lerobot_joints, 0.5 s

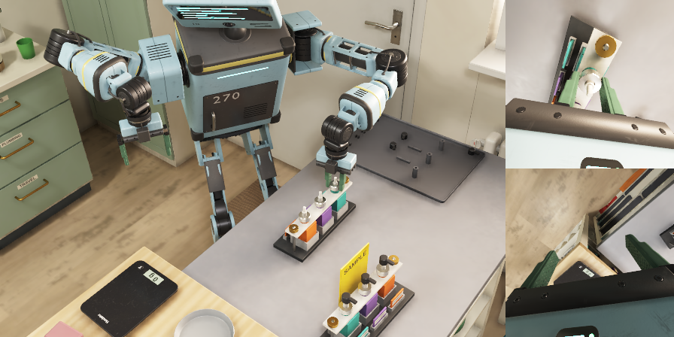R joints 9 125 25 116 123 -81 35, 403 -362 324, 0 0 -100, 0 100 0, 110. L joints 118 38 -102 100 -89 79 -164, 507 177 128, 1 -1 -100, 73 68 0, 33. Torso joints 426. Base. Camera 1808 -424 1362, -75 20 -63, 30 95 -6
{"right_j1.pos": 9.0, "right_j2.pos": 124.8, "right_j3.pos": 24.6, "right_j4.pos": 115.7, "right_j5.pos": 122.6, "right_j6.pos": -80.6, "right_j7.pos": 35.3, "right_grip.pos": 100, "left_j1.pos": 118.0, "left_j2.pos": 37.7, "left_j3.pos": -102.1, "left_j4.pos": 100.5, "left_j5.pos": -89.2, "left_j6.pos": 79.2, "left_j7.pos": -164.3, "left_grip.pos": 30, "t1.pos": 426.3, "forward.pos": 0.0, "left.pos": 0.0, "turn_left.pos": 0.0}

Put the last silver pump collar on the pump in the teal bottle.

{"right_j1.pos": 8.7, "right_j2.pos": 124.8, "right_j3.pos": 24.5, "right_j4.pos": 115.7, "right_j5.pos": 122.5, "right_j6.pos": -80.4, "right_j7.pos": 35.4, "right_grip.pos": 100, "left_j1.pos": 118.0, "left_j2.pos": 37.4, "left_j3.pos": -102.9, "left_j4.pos": 100.6, "left_j5.pos": -89.3, "left_j6.pos": 78.5, "left_j7.pos": -151.2, "left_grip.pos": 44, "t1.pos": 427.7, "forward.pos": 0.0, "left.pos": 0.0, "turn_left.pos": 0.0}
